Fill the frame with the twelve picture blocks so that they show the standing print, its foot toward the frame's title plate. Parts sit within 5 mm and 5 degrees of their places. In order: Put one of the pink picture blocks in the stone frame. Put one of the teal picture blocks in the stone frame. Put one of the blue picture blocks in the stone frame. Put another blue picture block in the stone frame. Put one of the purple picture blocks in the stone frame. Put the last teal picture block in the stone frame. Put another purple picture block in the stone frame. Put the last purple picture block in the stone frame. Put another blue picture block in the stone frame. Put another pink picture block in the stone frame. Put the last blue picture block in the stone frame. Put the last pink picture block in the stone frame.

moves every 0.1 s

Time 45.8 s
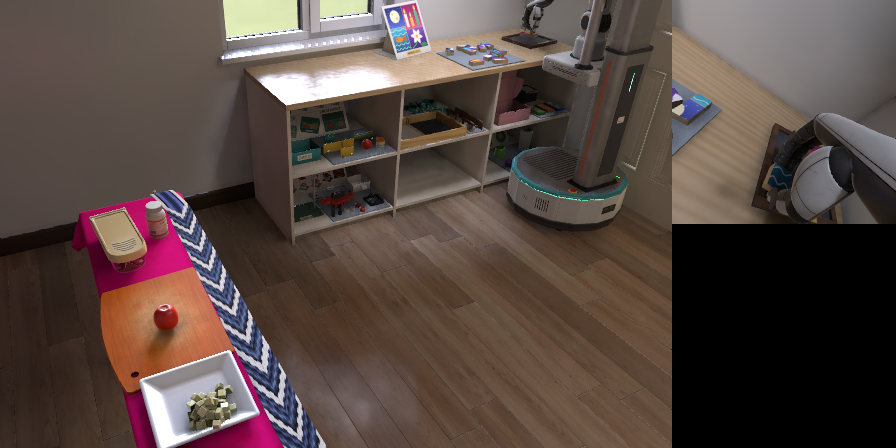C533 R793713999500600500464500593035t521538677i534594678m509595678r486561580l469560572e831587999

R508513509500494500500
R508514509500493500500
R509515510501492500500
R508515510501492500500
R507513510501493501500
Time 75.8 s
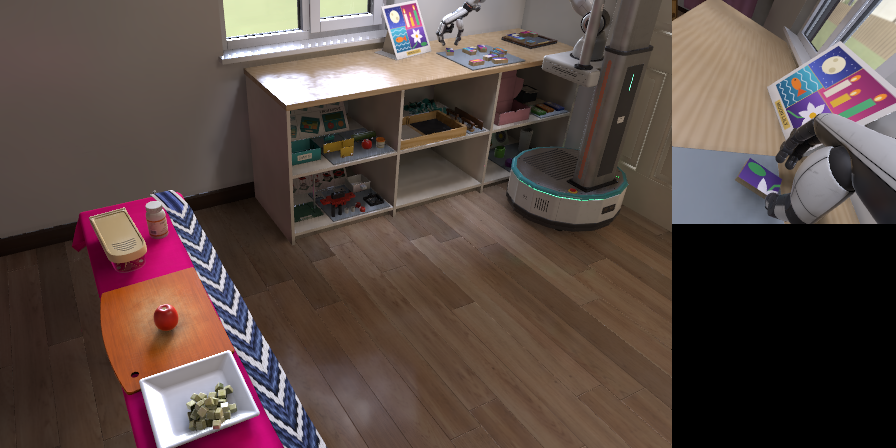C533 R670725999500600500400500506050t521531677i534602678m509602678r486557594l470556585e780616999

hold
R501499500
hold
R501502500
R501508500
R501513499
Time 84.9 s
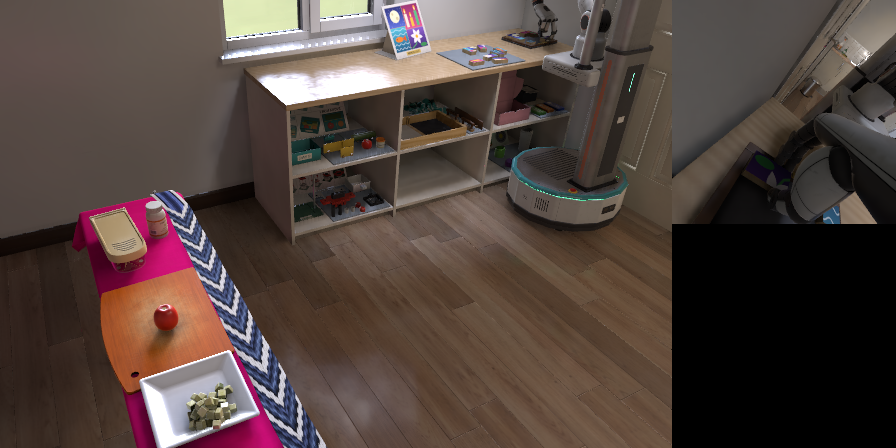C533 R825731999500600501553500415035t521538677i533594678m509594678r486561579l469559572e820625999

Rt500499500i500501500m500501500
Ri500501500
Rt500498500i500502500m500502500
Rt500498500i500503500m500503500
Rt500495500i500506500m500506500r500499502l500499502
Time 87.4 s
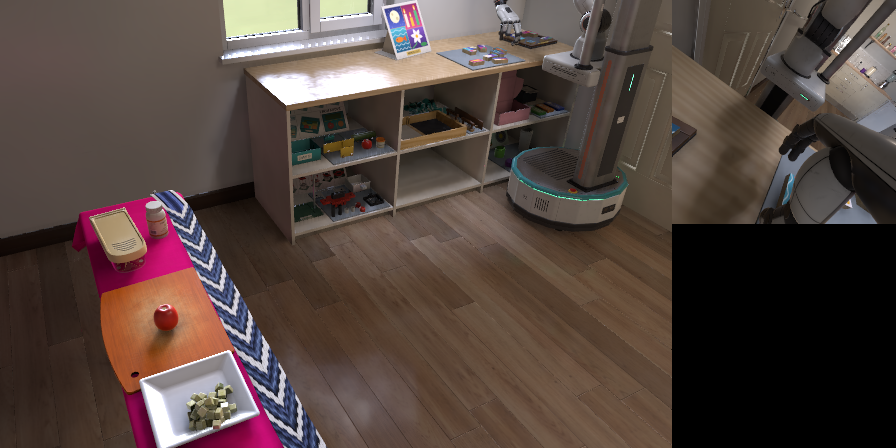C533 R753724999501600501545500411090t521511676i534622678m509622678r486557594l470555585e792614999

R472503481499501502500
R480503485
R490502493
hold
hold
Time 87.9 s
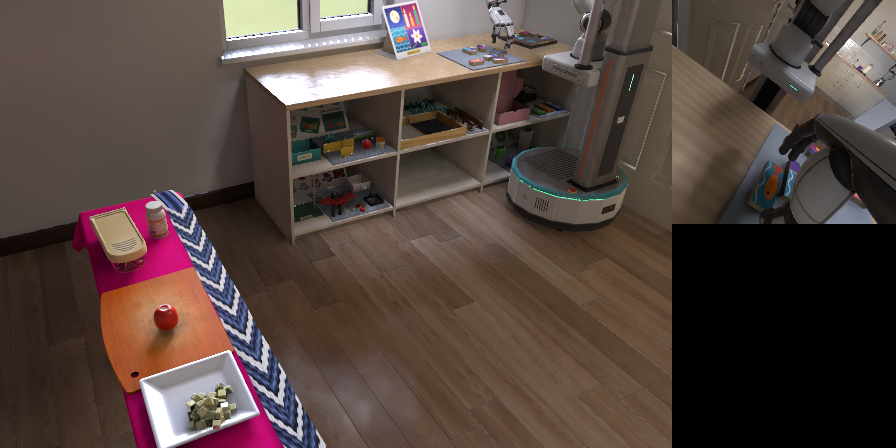C533 R743725999500600500544500410090t521511676i534622678m509622678r486557594l470555585e788616999

hold
hold
hold
R502499500
hold
R502498500
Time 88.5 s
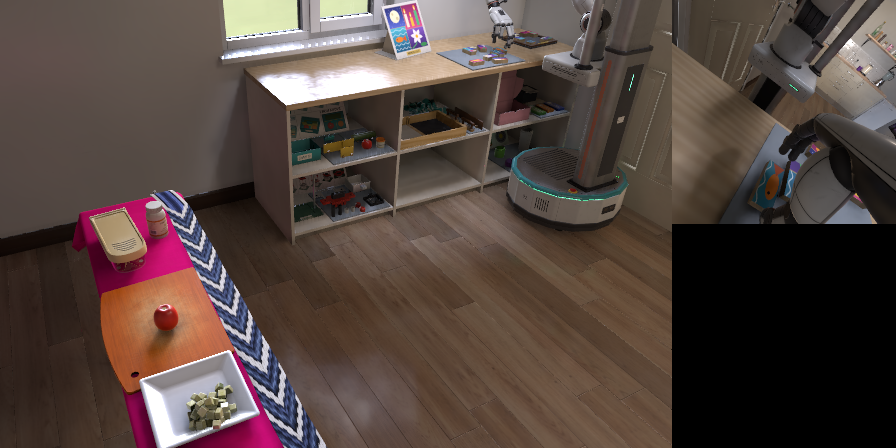C533 R743725999500600500544500410090t521511676i534622678m509622678r486557594l470555585e788616999

hold
R501499500
hold
R501503500
R501509500
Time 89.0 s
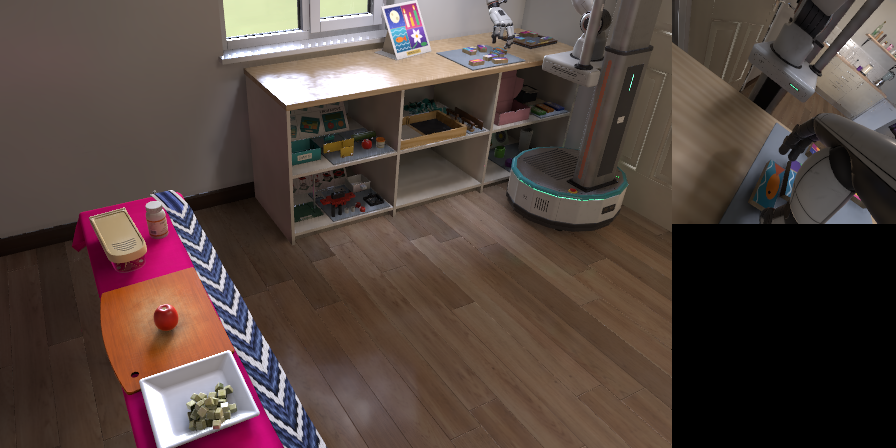C533 R743726999500600500544500410090t521511676i534622678m509622678r486557594l470555585e788616999

R502513500
R502515499
R501513499
R501509500
R501505500
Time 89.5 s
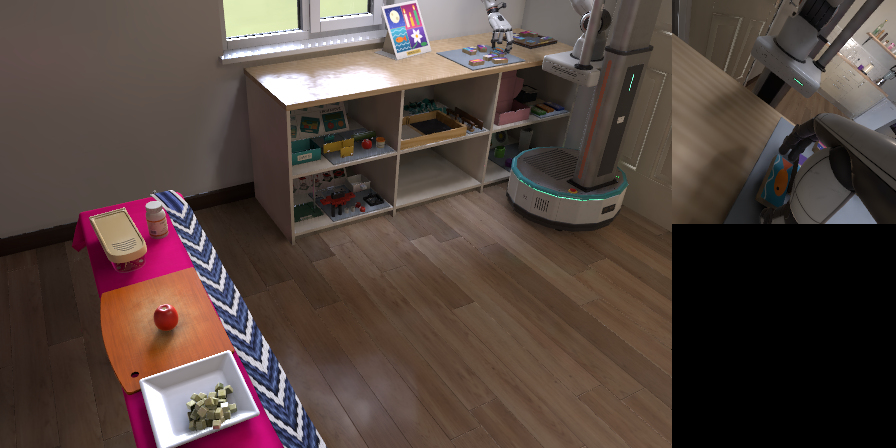C533 R743733999500600500544500410090t521511676i534622678m509622678r486557594l470555585e786619999

hold
hold
hold
Rt500506500i500494500m500495500
hold
Ri500495500m500495500
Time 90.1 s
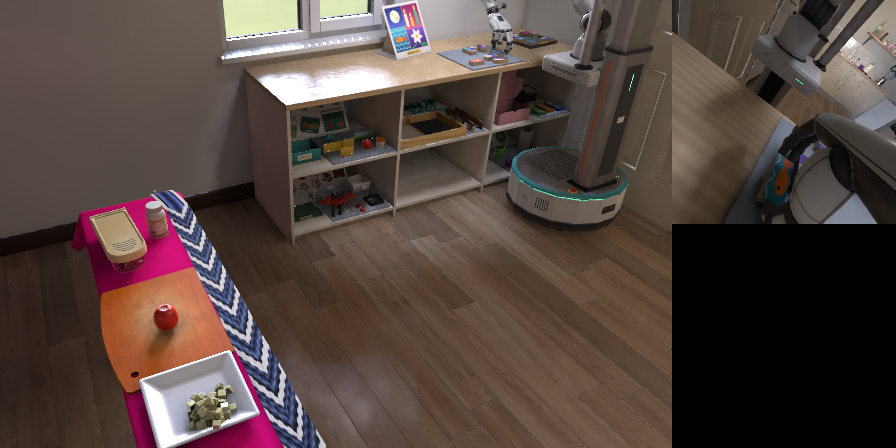C533 R743734999500600500544500410080t521516676i533616678m509618678r486557594l470555585e786619999

Rt500504500i500495500m500495500
Rt500504500i500495500m500495500
Rt500499500i500500501m500495500
Rt501503500i500499500m501500500r500500499
Rt501508500i500498500m500499500r500501497l500501497
Rt501512499i500495499m500497499r500500496l501500496
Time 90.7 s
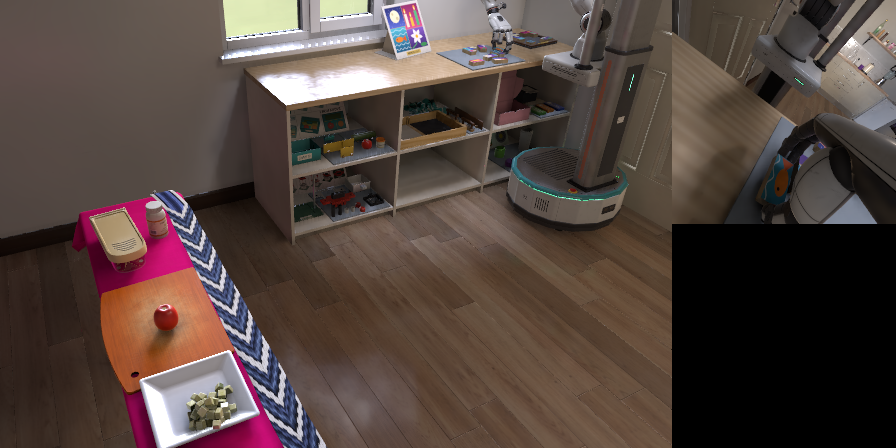C533 R743734999500600500544500410076t521517677i534614678m509614678r486557593l470555584e786619999

Rr500500496l501501496
R501496499i499494500m500494499r500500496l501501496
R501489499r500500496l501501496
R501483500r500501496l501501497
R502479500t500511499i500494499r500501496l500501497
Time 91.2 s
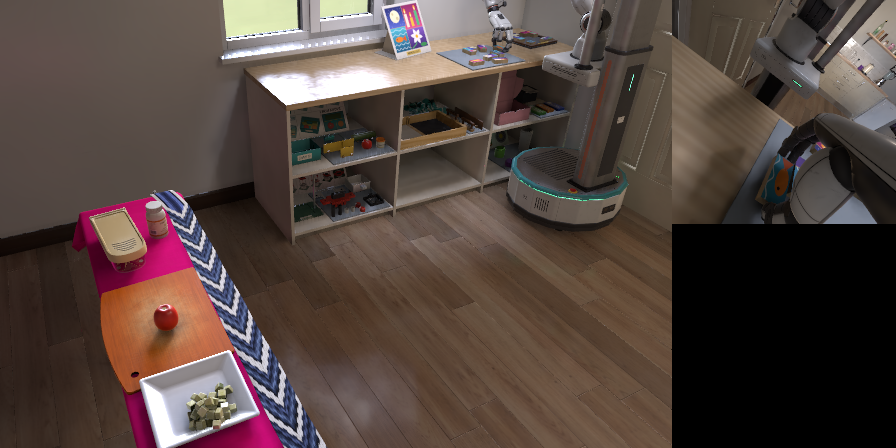C533 R743730999500600500544500410075t522518676i533614678m509614678r486557586l470557577e787617999

R506481504500496499500
R514487511500489499500r499501496l500501497
R524492521500480500500
R533492528500472500500
R539491534500466499500r500502498l500501498
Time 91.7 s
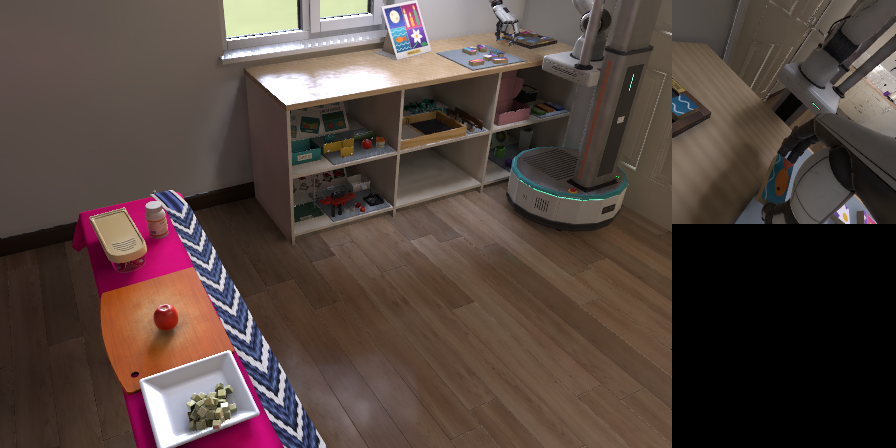C533 R753723999499600500568501427075t521518676i534613678m509614678r486558581l469558574e790614999

R543492538501463498500
R545495540501461498500
R546497540501460498500
R547500540501460498500
R547503540501460499500
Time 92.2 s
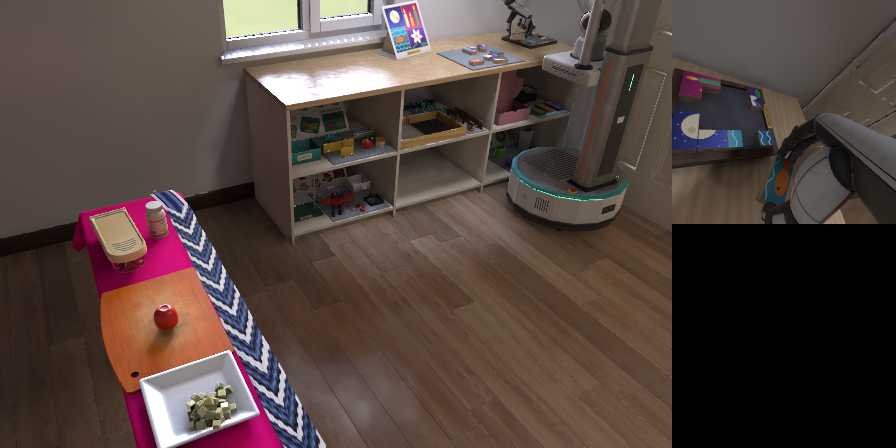C533 R778721999499600499600501492075t521518676i534614678m509614678r486560580l469559572e800606999

R544505538502462499500
R538505532502467499500
R532506526502472499500
R524505521502479499500
R515502513502487499500
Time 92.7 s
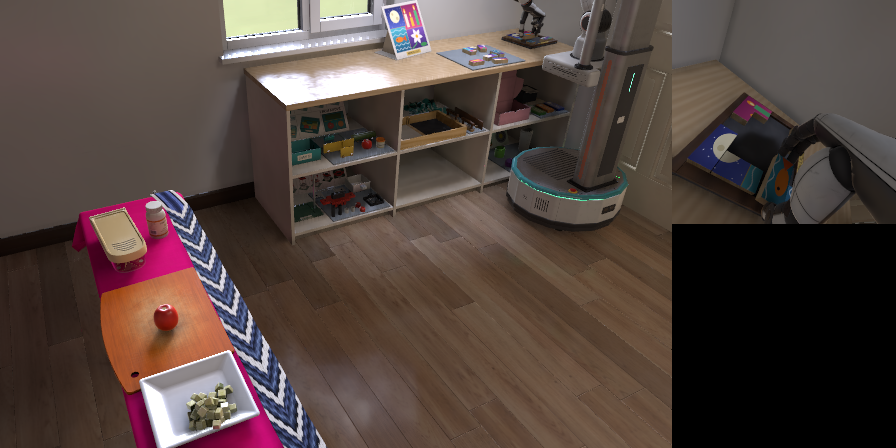C533 R797724999500600499587501549075t521518676i534613678m509614678r486560580l469559572e811600999

R507500505
R502499499502499500500
R500499499
hold
R500501500499501498500
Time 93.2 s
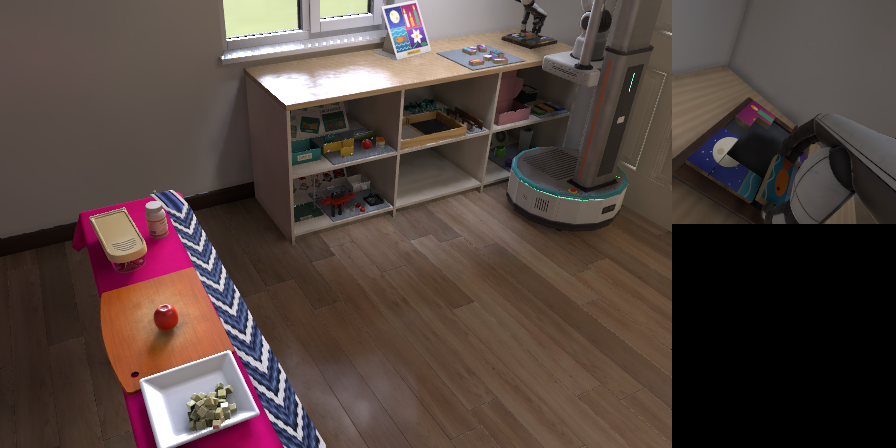C533 R799725999500600500585500553075t521518676i534613678m509614678r486560580l469559572e812599999

R500502500495501496500
R499502501493500496500
R499502502493500496500
R500502502495500497500
R500503500
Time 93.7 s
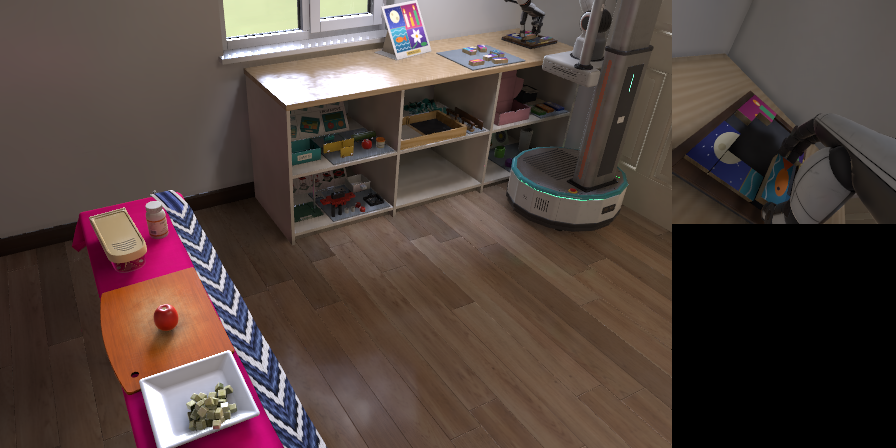C533 R799726999507599490585500552075t521518676i534613678m509614678r486560580l469559572e809604999

R501502500
R500501501
R500500500502500501500
R501500498505500503500
R503500496507500505500
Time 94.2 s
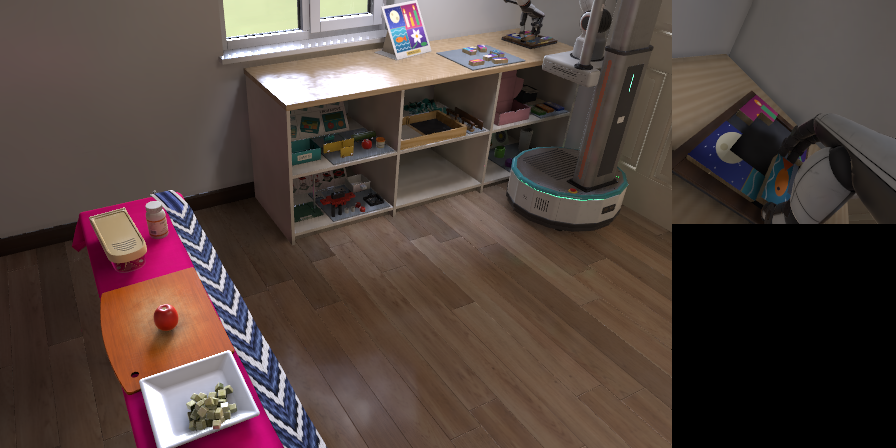C533 R798727999505600493585499552075t521518676i534613678m509614678r486560580l469559572e809603999

R504501496507500505500
R502504497505500504500
R501509498
R500509498
R499504498
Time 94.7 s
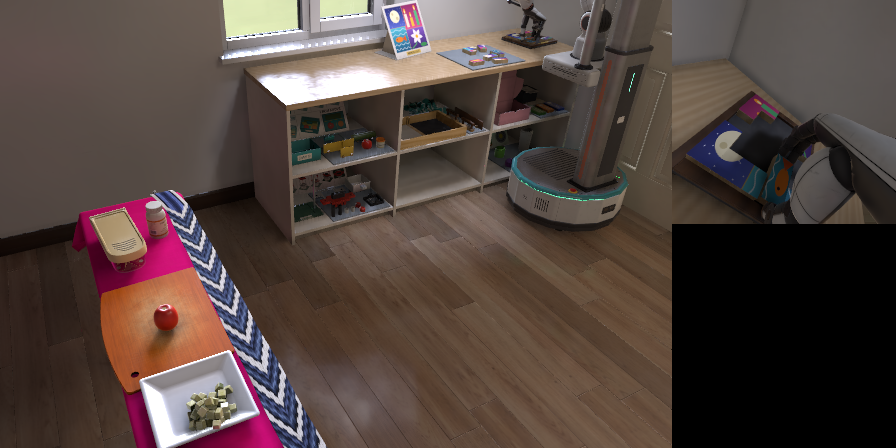C533 R799731999500600500585500552075t521518676i534613678m509614678r486560580l469559572e811601999

hold
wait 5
R500499498
hold
hold
Rt501508500i500496500m500496499r500501500
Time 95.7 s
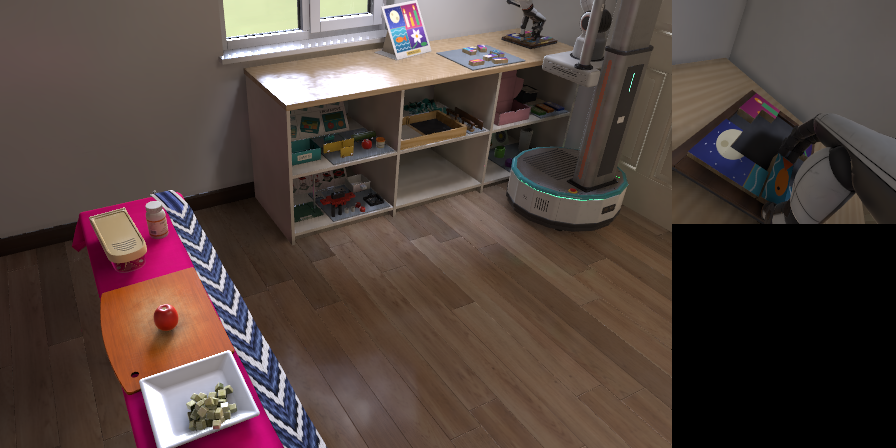C533 R798731999500600500585500552075t521518676i534614678m509614678r486560580l469559572e810601999

R500500499501500501500t500503500i500499500m500498500
Rt500499500i500501500m500501500r500499500
R501499499499500500500t500498500i500501500m500501500r500499500
Rt500498500i500501500m500502500
Rt500498500i500502500m500502500
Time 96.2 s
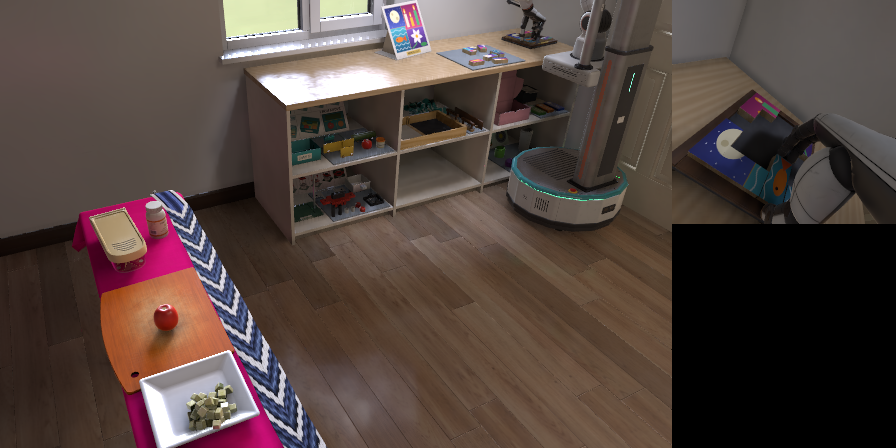C533 R798731999500600500585501552079t521516676i534616678m509616678r486560580l469559572e810601999

R500498499t500495500i500505500m500505500r500500502l500499502
R500496499t500495500i500506500m500505500r500499503l501496504
R501490500r500498508l500499506
R500485498l501499504
R494487490500501500500l501499507
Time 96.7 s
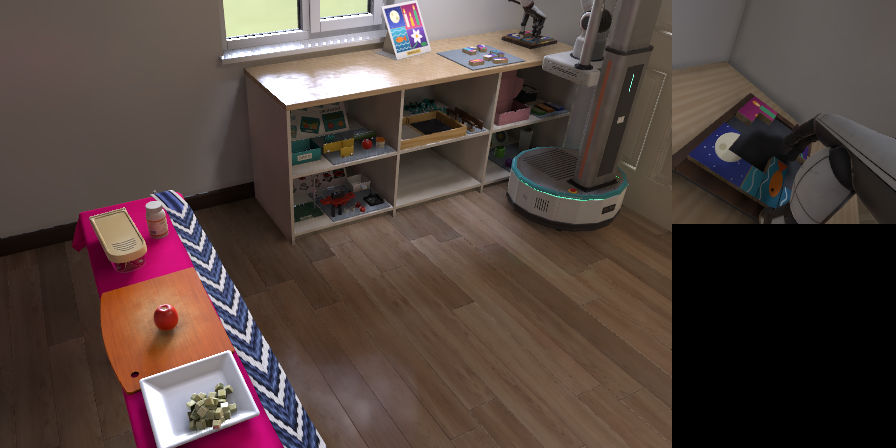C533 R798727999499600500585501552090t521511676i534622678m509622678r486558587l469557578e811600999

R487493480500502499500r499500503
R480494469500503499500r499500503l500499505
R474493461500504500500r500500503
R470492455500505500500r500500503
R467493451499505500500r500500503
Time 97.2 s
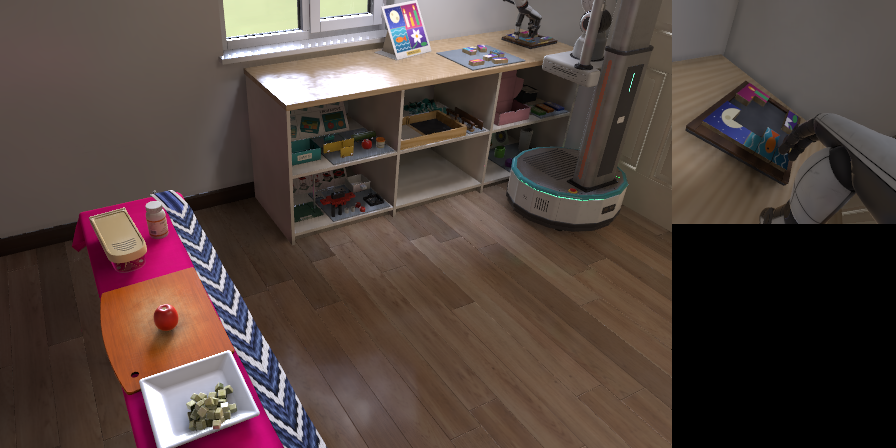C533 R784723999501600501589499546090t521511676i534622678m509622678r486557592l469555584e808597999

R466494450499505501500
R466495450499505501500
R466497449498506500500
R467498450498506501500
R466499449498505501500
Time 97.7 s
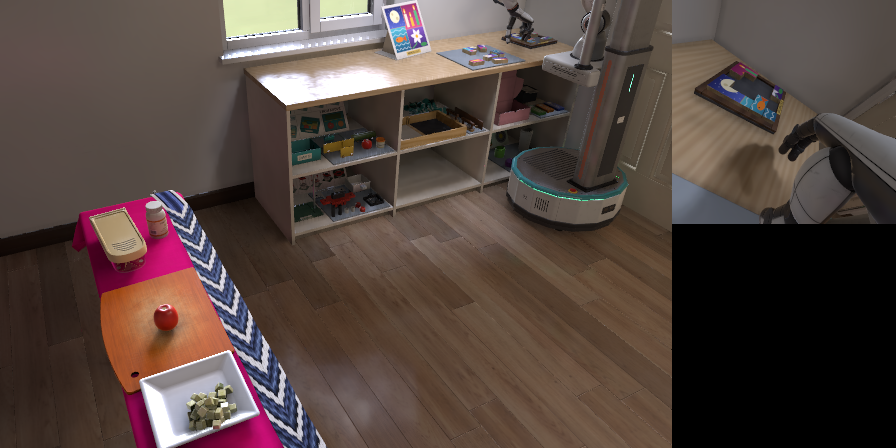C533 R764721999500600502593499536090t521511676i534622678m509622678r486557594l469555584e803595999

R466500449498505501500
R466502450498505501500
R466503451498505501500
R466505450498506501500
R467505451499506501500
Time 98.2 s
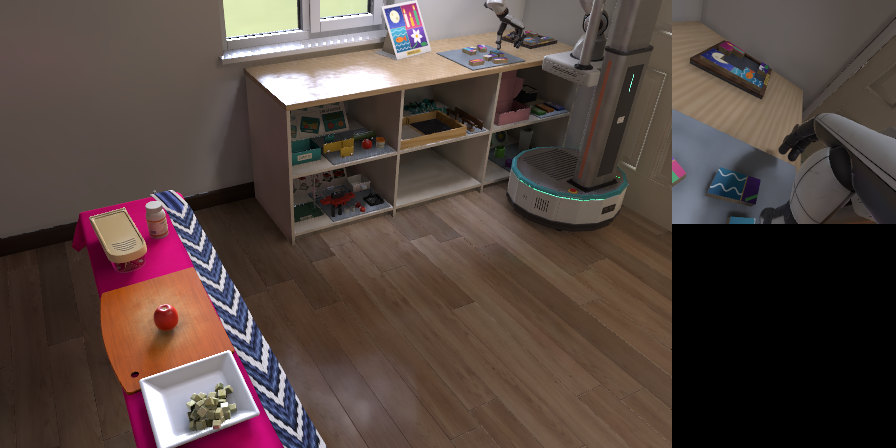C533 R745723999501600502597499526090t521511676i534622678m509622678r486557594l469555584e793598999

R470505455498505501500
R475504462498504501500
R480504471498503501500
R486503479498502501500
R493501489
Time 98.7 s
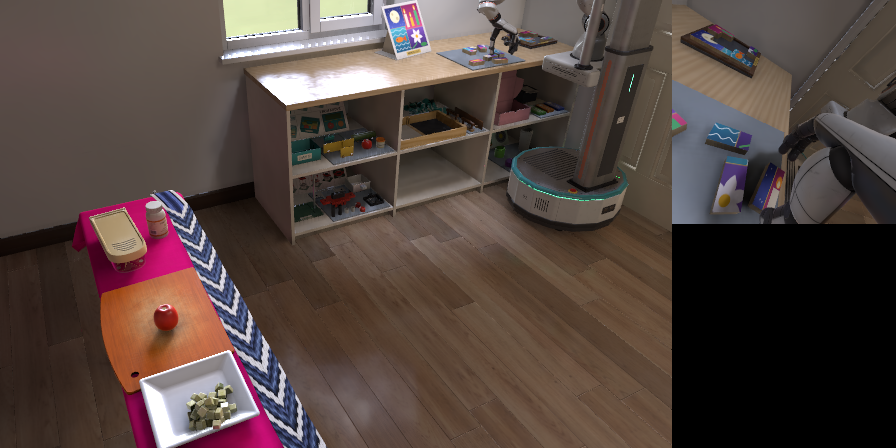C533 R733725999501600501598499520090t521511676i534622678m509622678r486557594l469555584e784603999

R498500497
hold
hold
R501499500500500501500
hold
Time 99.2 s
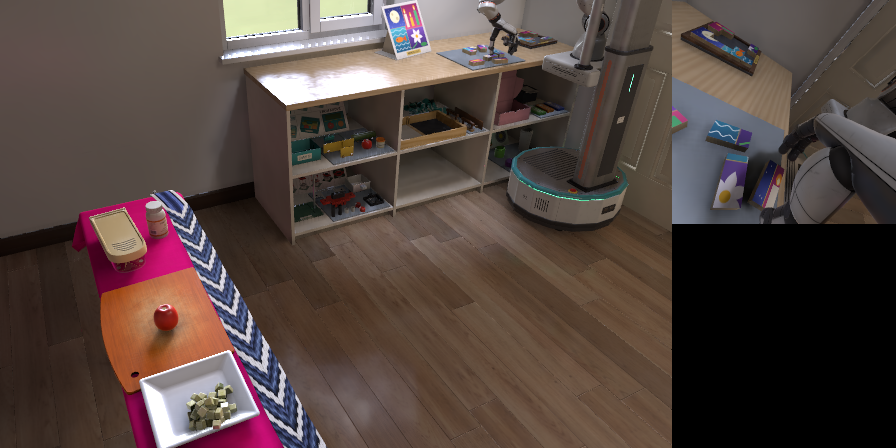C533 R733725999500600500598500520090t521511676i534622678m509622678r486557594l469555584e784603999

R501502500
R501509500
R501514500
R501515500
R501513500
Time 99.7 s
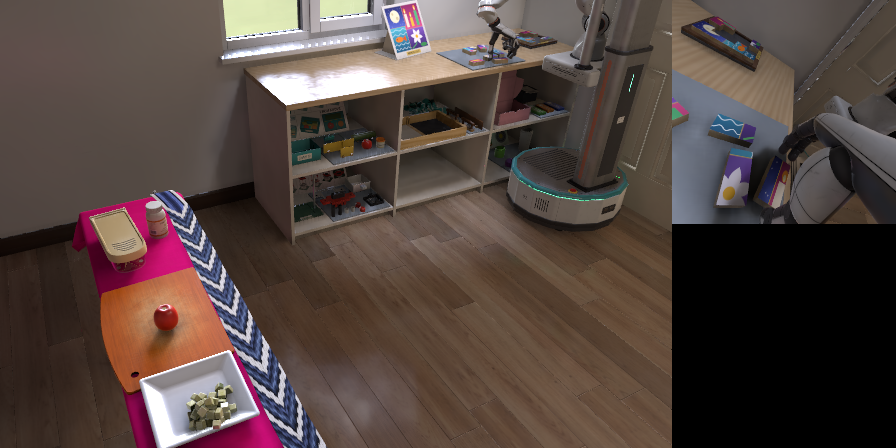C533 R733731999500600500598500520090t521511676i534622678m509622678r486557594l469555584e781604999

R501509500
R501505500
hold
hold
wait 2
Rt500504500i499497500m500497500
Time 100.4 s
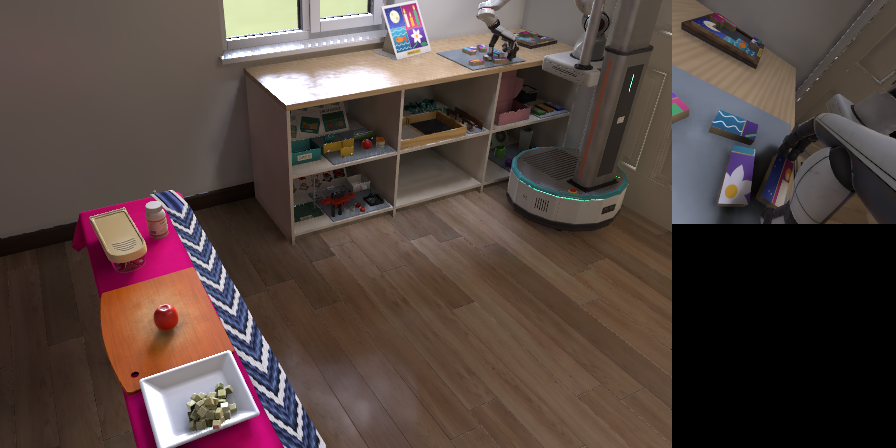C533 R733734999500600500598500520090t521511676i534622678m509622678r486557594l469555584e780605999

Rt500506500i499495500m500495500
Ri500495500m500495500
Rt500505500i500495500m500495500
Rt500504500i500495500m500495500
Rt500504500i500495500m500495500
Rt500501500i500499500m500499499
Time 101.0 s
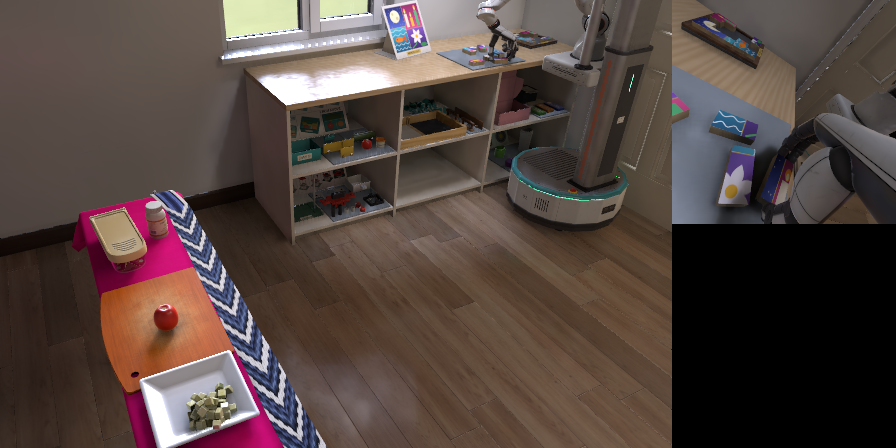C533 R733733999500600500598500520076t521517677i534614678m509614678r486557594l469555584e780605999

Rt500506500i500499500m500498499r500500498l501501499
Rt501510500i500497500m500497499r500500496l501501496
Rt501511500m500496500r500500496
Rt501511499i500495499m500494499r500500496l501501496
R502493500r500500496l501501497
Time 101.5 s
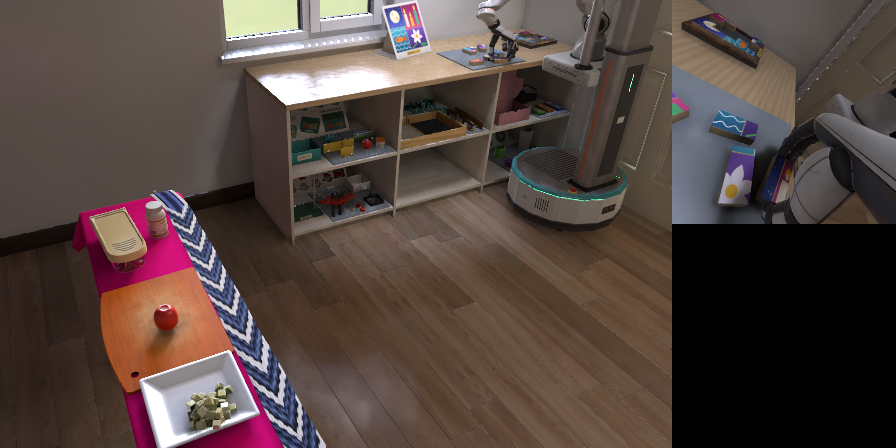C533 R733733999500600500598500520075t521519677i534615678m509615678r486557589l470556580e780605999

R502486500i499494500r500501496l501501497
R501480500t500510499r500501496l500501497
R501480502500499500500
R506486510500495500500r500501496l500501497
R512493521500491500500
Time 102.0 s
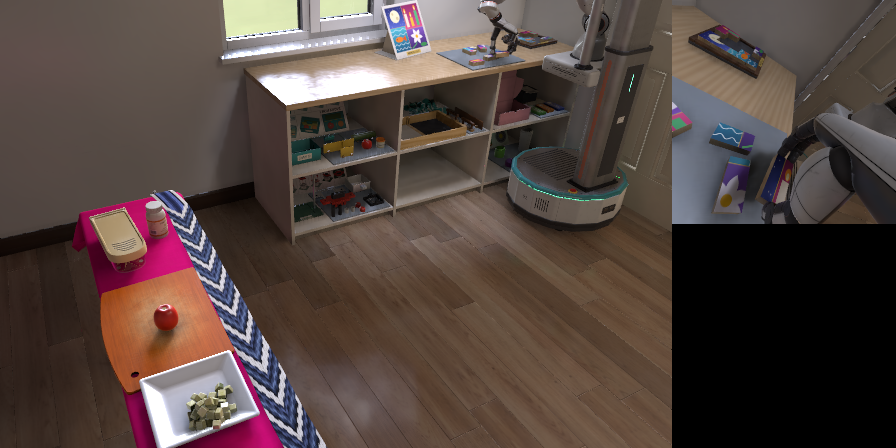C533 R734725999499600500597501525075t521518677i533614678m509614678r486559583l469558575e785602999

R519495533500486500500r499501497l500501497
R523494543500481500500
R527493549501478500500r499502498
R529493553501476500500
R530493554501475499500
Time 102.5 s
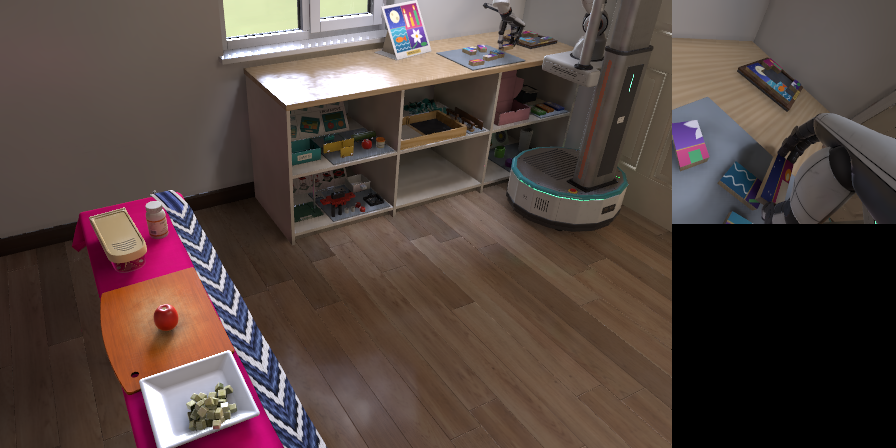C533 R748722999499600498579502561075t521518677i533614678m509614678r485560580l469559572e798595999

R530494555502475499500
R529495554502475500500
R529496553502476500500
R530496554503476500500
R529497554503476501500
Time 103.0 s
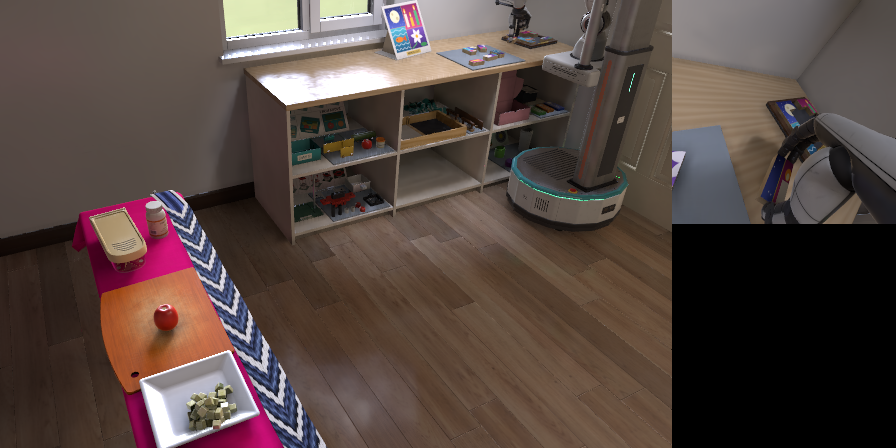C533 R764720999500600498542502591075t521518677i533614678m509614678r485560580l469559572e813591999

R529499554502475501500
R529500553502476501500
R528500551503478501500
R526500546503480501500
R522500538503483500500
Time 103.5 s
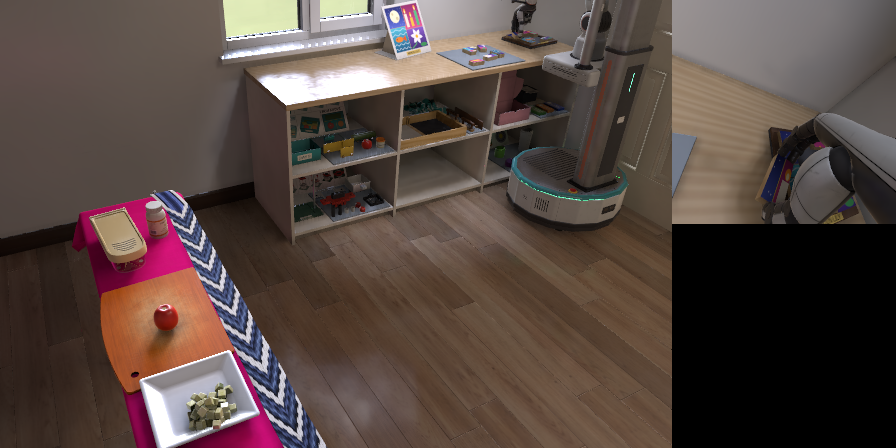C533 R779722999500600498499502600075t521518677i533614678m509614678r485560580l469559572e820591999

R516499530502487500500
R513498524502490501500
R512498522502491501500
R511498520502493501500
R511499517501494500500
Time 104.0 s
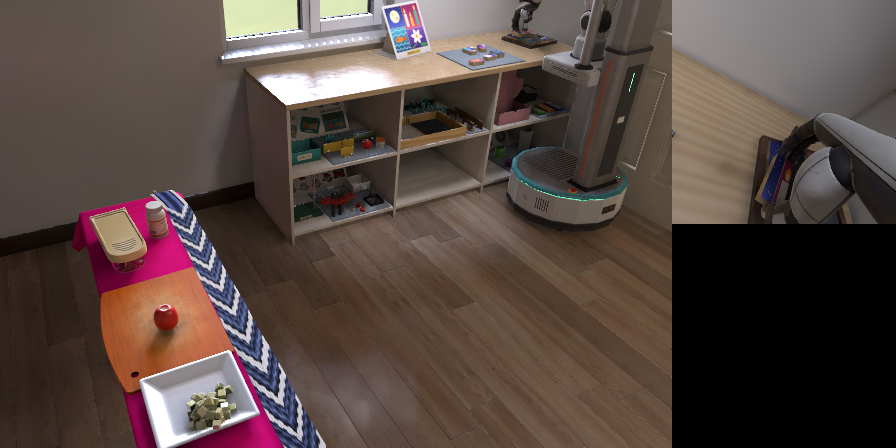C533 R785722999500600499481501598075t521518677i533614678m509614678r485560580l469559572e822594999

R510499515501494500500
R510500515501494500500
R509500515501494500500
R509501515501493500500
R510501516501492500500
